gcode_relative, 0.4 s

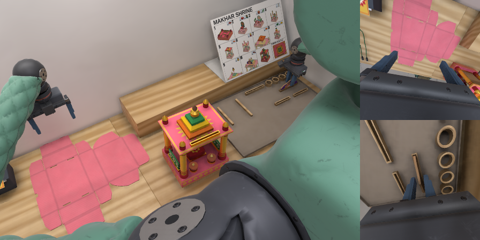R 667 -784 46, 0 0 -100, 100 -9 0, 21. L 809 301 318, 0 0 -100, 0 -100 0, 110. Base. Camera 7 294 1043, 57 -35 -74, -56 -83 -4

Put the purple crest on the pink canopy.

T1 G91 G1 X-0.2 Y-0.1 Z-0.6 A0.1 B0.1 C0.0 S0.0
T2 G91 G1 X-0.4 Y0.2 Z0.2
